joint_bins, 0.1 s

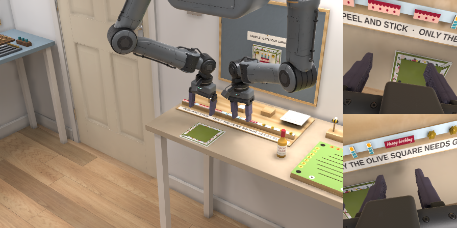R joints -1 7 -62 84 -2 -82 63, 218 25 78, 0 -9 -100, 1 -100 9, 54. L joints -29 21 -27 104 5 -72 30, 186 202 75, 0 9 -100, 2 -100 -9, 94. Torso joints 773. Base. Camera -1146 -764 963, 67 57 -48, 63 -77 -4

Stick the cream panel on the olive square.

126 131 143 131 121 128 120 45 140 123 123 122 129 121 128 254 128 128 128 128
